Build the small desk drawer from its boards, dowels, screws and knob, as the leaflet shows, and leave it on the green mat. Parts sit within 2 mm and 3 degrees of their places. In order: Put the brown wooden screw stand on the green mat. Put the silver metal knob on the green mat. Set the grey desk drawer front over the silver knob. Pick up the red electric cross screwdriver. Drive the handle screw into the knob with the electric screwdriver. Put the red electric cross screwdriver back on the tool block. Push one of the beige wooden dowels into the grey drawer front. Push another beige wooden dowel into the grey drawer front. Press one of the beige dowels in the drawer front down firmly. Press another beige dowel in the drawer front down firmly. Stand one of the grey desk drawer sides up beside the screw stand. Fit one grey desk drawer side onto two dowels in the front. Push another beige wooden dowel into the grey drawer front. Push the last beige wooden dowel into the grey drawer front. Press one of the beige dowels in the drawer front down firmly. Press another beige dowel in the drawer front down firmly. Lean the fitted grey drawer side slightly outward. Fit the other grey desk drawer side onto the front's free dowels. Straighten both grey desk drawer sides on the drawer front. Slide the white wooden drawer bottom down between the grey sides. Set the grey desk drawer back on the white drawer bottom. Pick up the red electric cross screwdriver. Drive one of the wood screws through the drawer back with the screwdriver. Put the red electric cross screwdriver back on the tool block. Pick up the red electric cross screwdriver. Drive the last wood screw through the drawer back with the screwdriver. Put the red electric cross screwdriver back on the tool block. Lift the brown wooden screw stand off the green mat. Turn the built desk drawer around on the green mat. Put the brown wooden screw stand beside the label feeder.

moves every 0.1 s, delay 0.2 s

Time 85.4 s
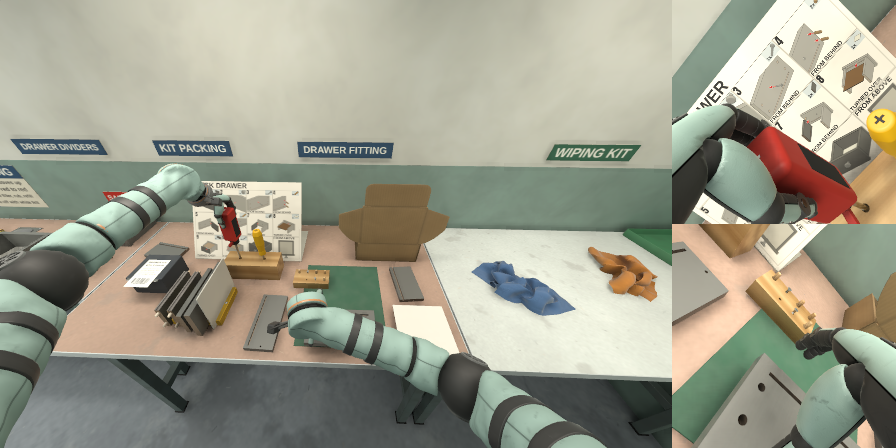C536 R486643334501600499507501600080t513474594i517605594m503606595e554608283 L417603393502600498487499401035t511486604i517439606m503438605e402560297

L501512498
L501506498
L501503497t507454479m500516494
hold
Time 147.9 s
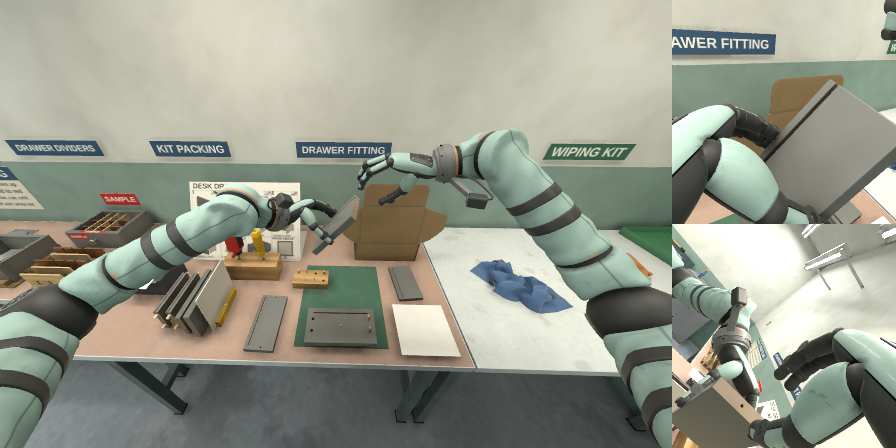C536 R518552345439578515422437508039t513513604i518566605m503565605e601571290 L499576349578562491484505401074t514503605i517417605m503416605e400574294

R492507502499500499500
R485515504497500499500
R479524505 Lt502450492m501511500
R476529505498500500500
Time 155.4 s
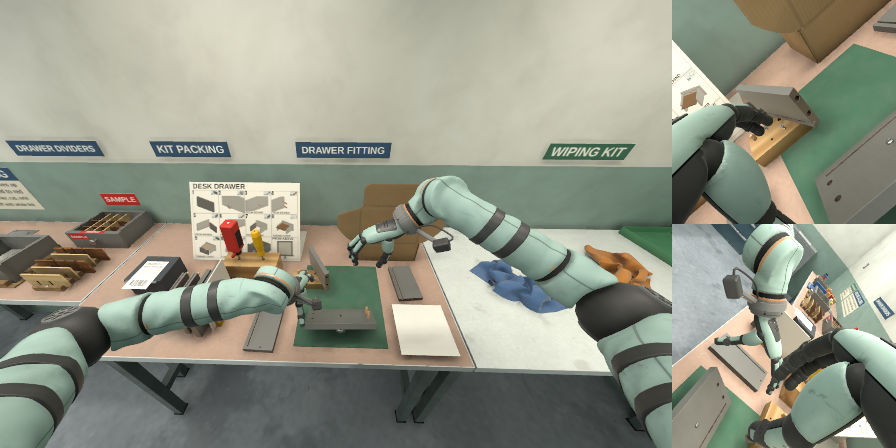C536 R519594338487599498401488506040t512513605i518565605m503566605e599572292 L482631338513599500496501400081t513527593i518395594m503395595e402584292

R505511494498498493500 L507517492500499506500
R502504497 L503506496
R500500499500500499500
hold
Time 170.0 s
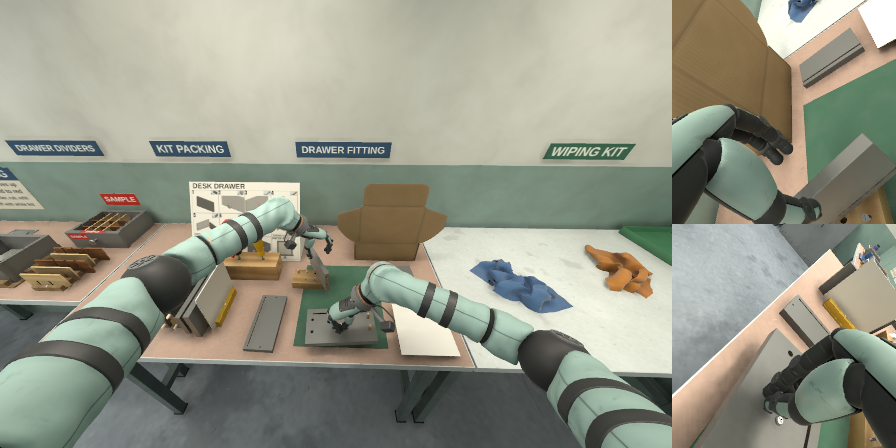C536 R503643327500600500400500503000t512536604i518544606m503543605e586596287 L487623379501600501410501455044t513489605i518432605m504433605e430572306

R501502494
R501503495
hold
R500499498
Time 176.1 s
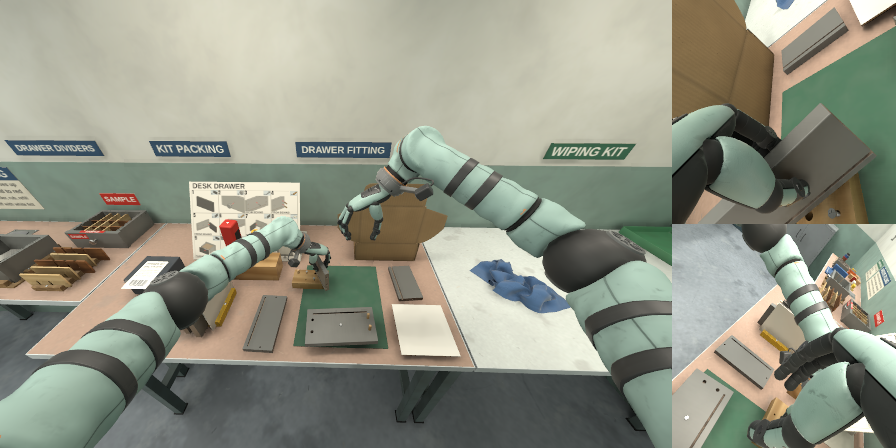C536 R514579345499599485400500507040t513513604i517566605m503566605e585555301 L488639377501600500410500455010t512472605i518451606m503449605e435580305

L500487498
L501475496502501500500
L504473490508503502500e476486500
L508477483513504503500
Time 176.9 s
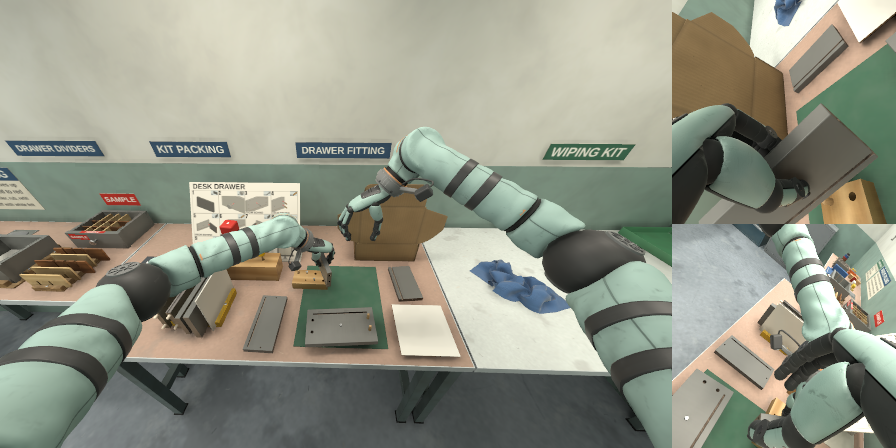C536 R514579345499599485400500507040t513513604i517566605m503566605e585555301 L491627372497598520408505462010t512472605i518451606m503449605e422574304

L511491481516505503500
L511491481515505503500
L510491481516505503500
L510491481516505503500
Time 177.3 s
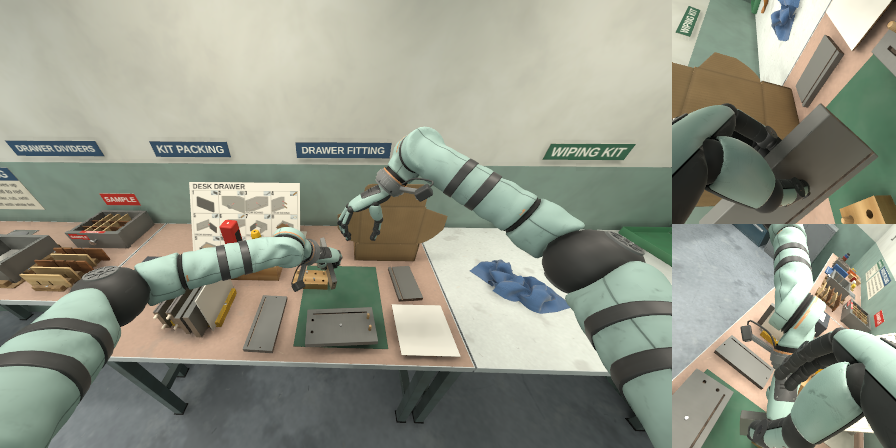C536 R514579345499599485400500507040t513513604i517566605m503566605e585555301 L496623364496590544405510471010t512472605i518451606m503449605e415573302

L510491481516505503500
L510492481516505504500
L511492482516505503500
L511492482516505503500
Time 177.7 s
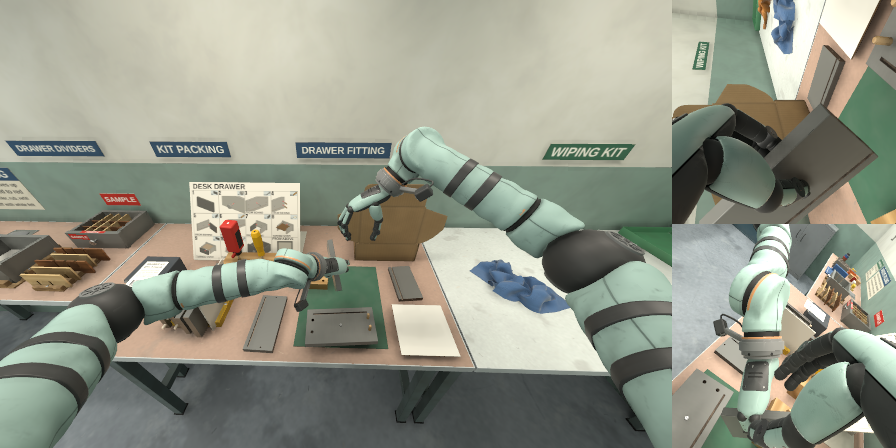C536 R514579345499599485400500507040t513513604i517566605m503566605e585555301 L501620357496576564403511480010t512472605i518451606m503449605e412580299

L510492482516505503500
L510492482516505503500t503487496i499510496
L510492482517505503500
L510493482516505503500e503512495
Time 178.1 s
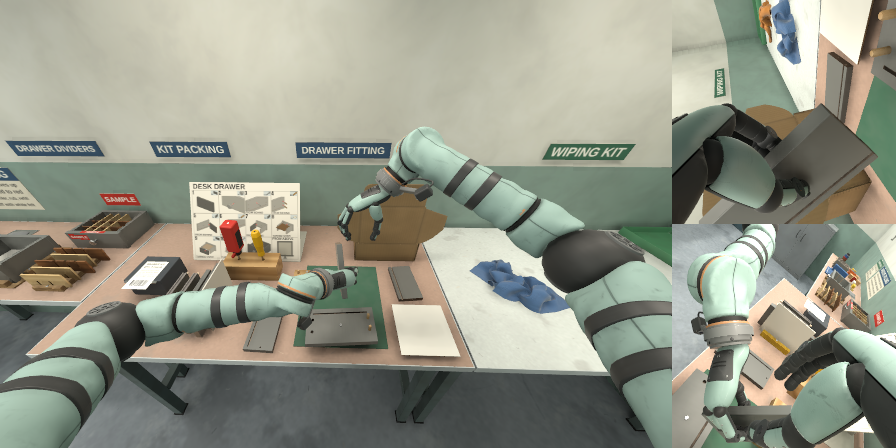C536 R514579345499599485400500507040t513513604i517566605m503566605e585555301 L505616350498558581401510490010t513472605i518451606m503449605e412587295

L510493482516505503500
L510492483516505503500
L509492484515504503500
L508493484514504503500
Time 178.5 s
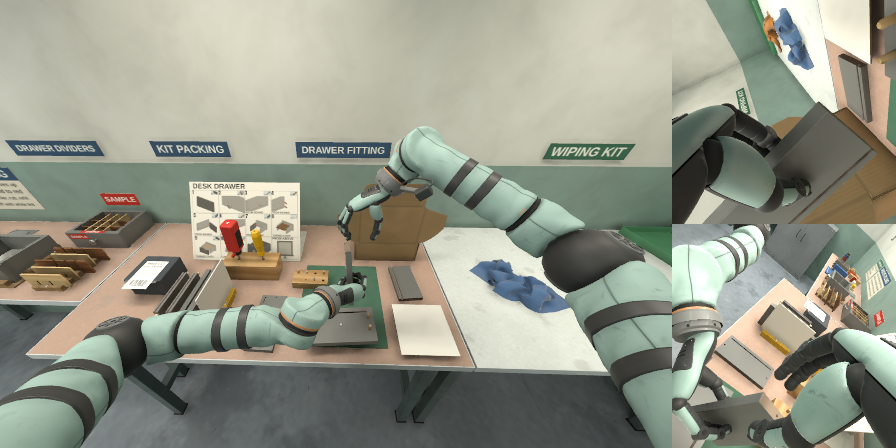C536 R514579345499599485400500507040t513513604i517566605m503566605e585555301 L510612343503536593400507500010t514472605i518451606m503450605e413593293

L507494488511503502500
L505496492508502501500
L502497495
hold
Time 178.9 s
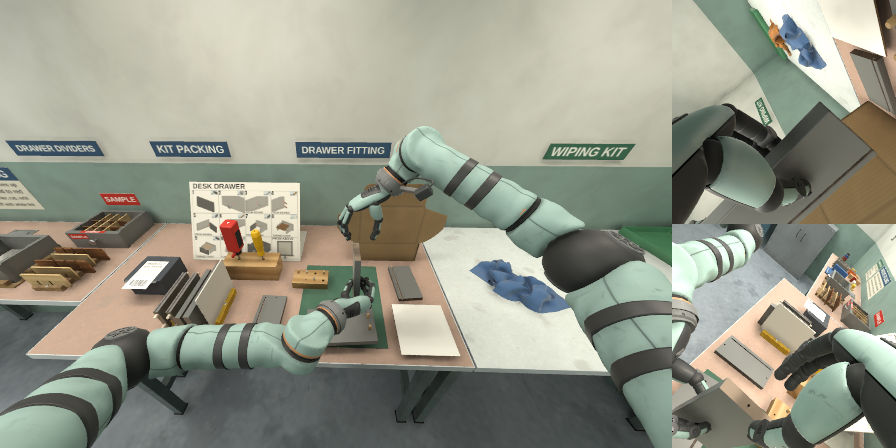C536 R514579346499599485400500507040t513513604i517566605m503566605e585555301 L513609338507519598400503506010t514472605i518451606m503450605e414598290

hold
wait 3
L500499500t500487496
hold
hold
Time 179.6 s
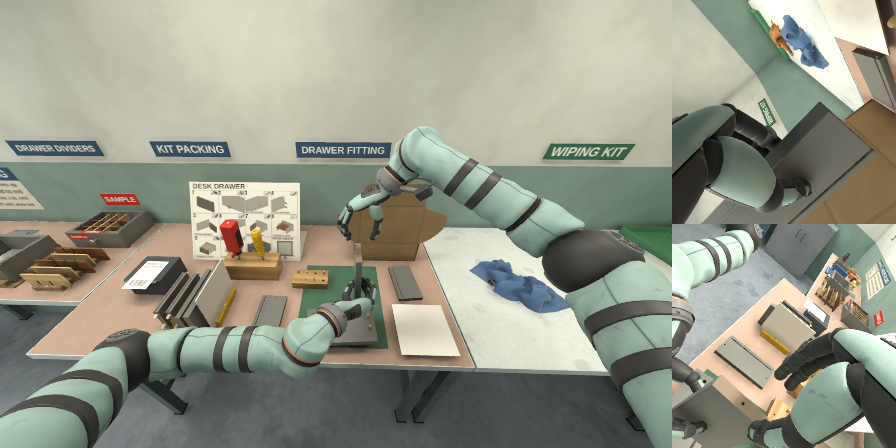C536 R514579345499599485400500507040t513513604i517566605m503566605e584555301 L514609337507517598400503507010t514472605i518451606m503450605e415599290

hold
R499508498499500500500
R499520497498500501500
R500530495498500501500
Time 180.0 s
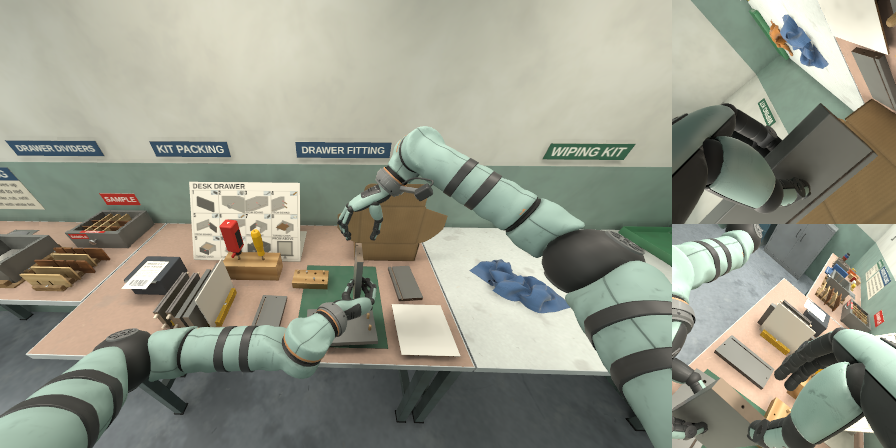C536 R514579345499599485400500507040t513513604i517566605m503566605e584555301 L514609337507517598400503507010t513472605i518451606m503450605e415598290

R500534493
R499527494
R499517495
R500507497
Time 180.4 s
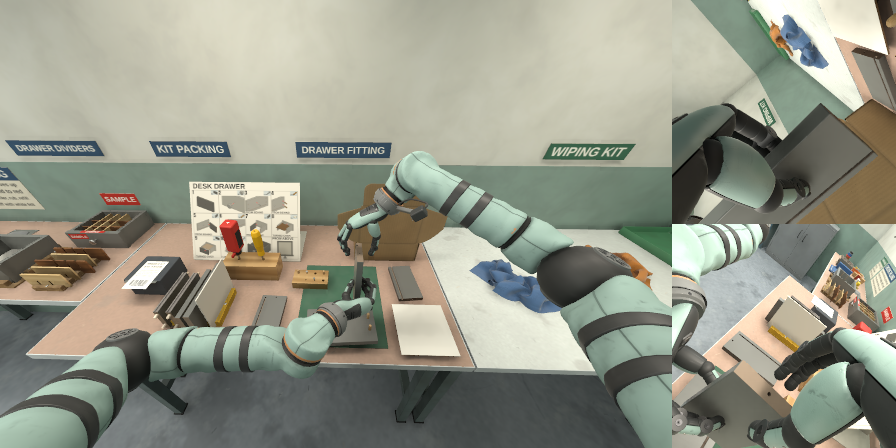C536 R514591344498598482400499507040t513513604i517566605m503566605e586563300 L514609337507517598400503507010t513472605i518451606m503450605e415598290

R500501498
hold
hold
Rt500503500i500497500m500498500
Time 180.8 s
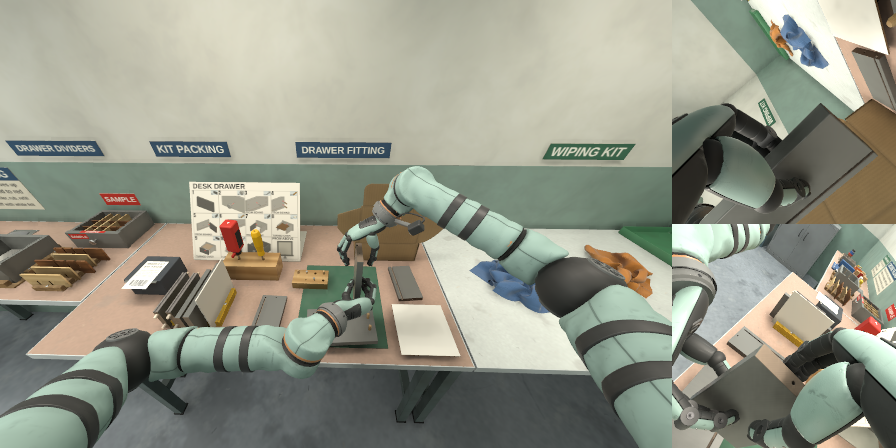C536 R514596343498598482400499507040t513513604i517566605m503566605e586567299 L514609337507517598400503507010t513472605i518451606m503450605e415598290

R501499499t500505500i500495500m500495500
Rt500505500
Rt500504500i500495500m500496500
Rt500504500i500496500m500496500
Rt500504500i500496500m500496500
Rt500504500i500496500m500496500
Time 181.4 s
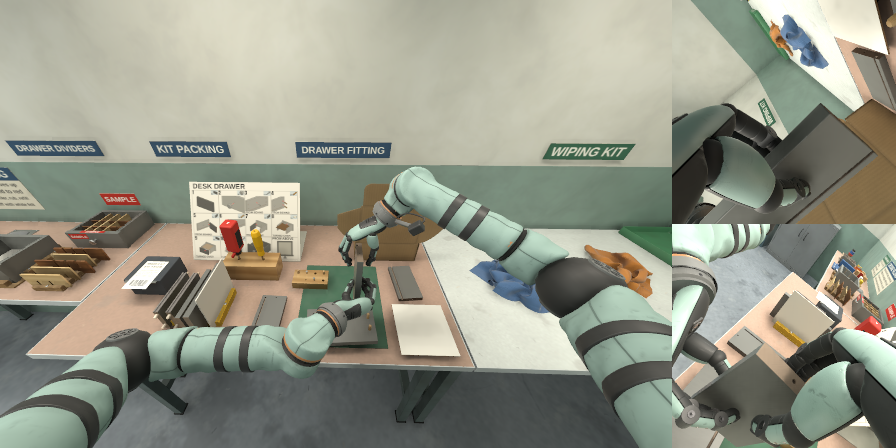C536 R514596343498598482400499507030t513518604i517561605m503561605e586567299 L514609337507517598400503507010t513472605i518451606m503450605e415598290

Rt500504500i500496500m500496500
Rt500504500i500496500m500496500
Rt500504500i500496500m500496500
Rt500504500i500496500m500496500
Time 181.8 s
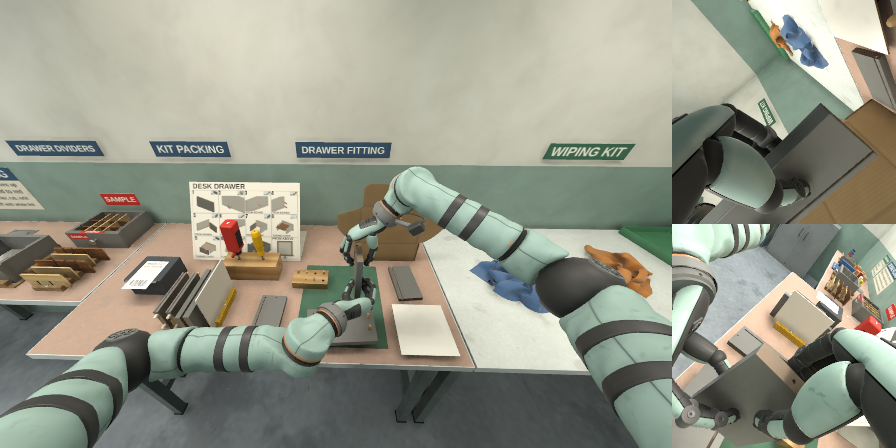C536 R514596343498598482400499507021t513522605i517555605m503556605e587567299 L514609337507517598400503507010t513472605i518451606m503450605e415598290

Rt499504500i500495500m500496500
Rt499505500i500495500m500495500 Lt502487496
Rt500501500i500499500m501500500
Rt501506498i500498499m500499499
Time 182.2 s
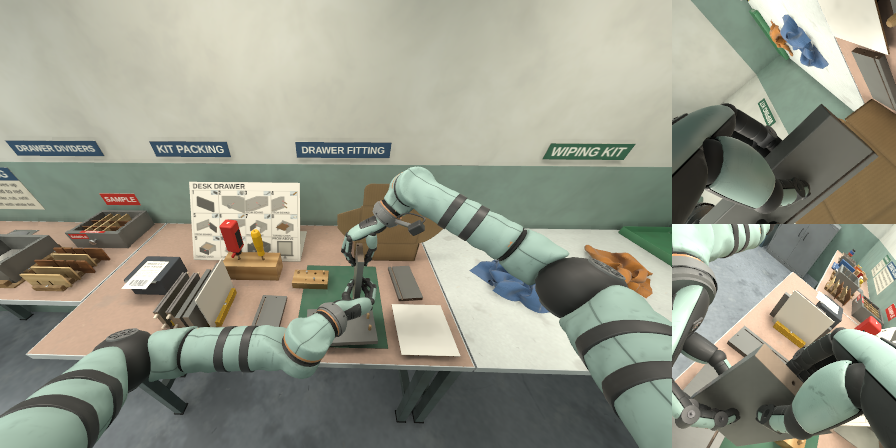C536 R514596343498598482400499507012t513526605i517551605m503551605e586567299 L514609337507517598400503507010t513472605i518451606m503449605e415598290

Rt501510496i500495497m500498498
Rt501513496i500492497m500496498
Rt501511496
Lt502489497i499508497m501503499
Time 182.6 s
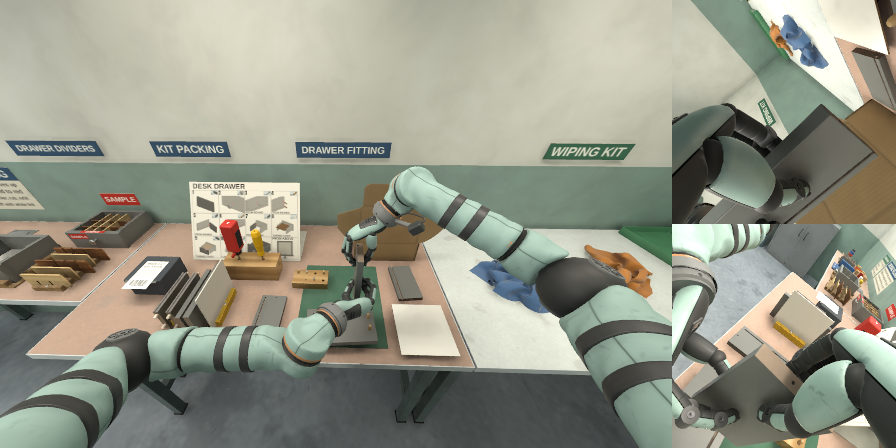C536 R514596343498598482400499507010t513528604i518550605m503551605e587567299 L514609337507517598400503507010t513472605i518451606m503449605e415598290

Lt501496499i499503499m500501500
Lt500501500i500499500m500499500
Lt500501500
Lt500502500i500498500m500498500
Lt500502500i500498500m500497500
Lt500505500i500494500m500495500
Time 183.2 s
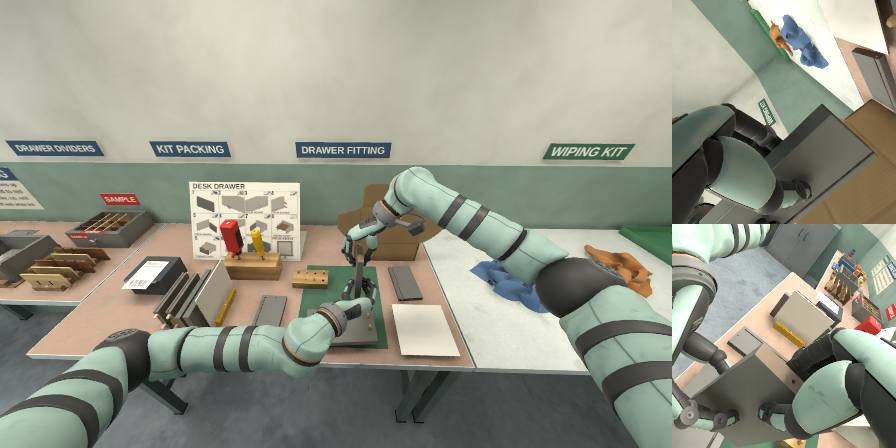C536 R514596343498598482400499507010t513528604i518550605m504551605e587567299 L514609337507517598400503507013t513474605i518449606m504448605e415598290

Lt500509500i500489500m500490500
Lt500513499i500485499m500486500
Lt500516499i500484499m500483500
Lt500518500i500483500m500482500
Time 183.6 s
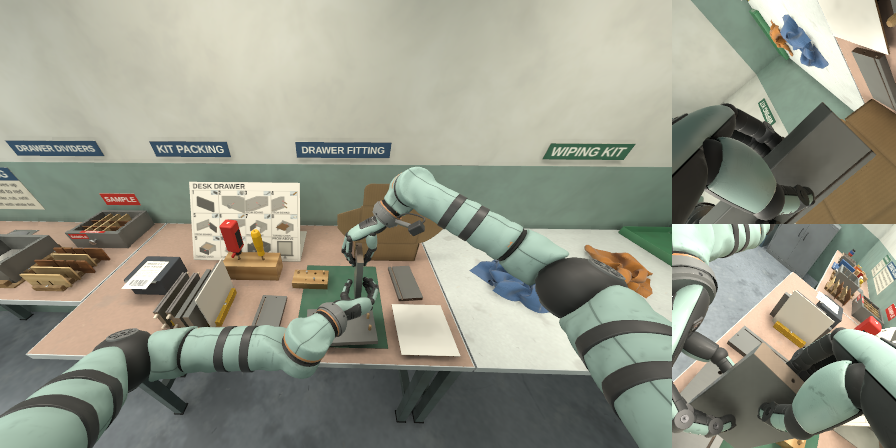C536 R514597343498598482400499507009t513528604i518550605m504551605e587567299 L514609337507517598400503507028t513481605i518441606m503440605e415598290

Lt500518500i500483500m500482500
Lt500518499i500486500m500482499
Lt500517495i500483495m500482495
Lt500517493i500483492m500482492
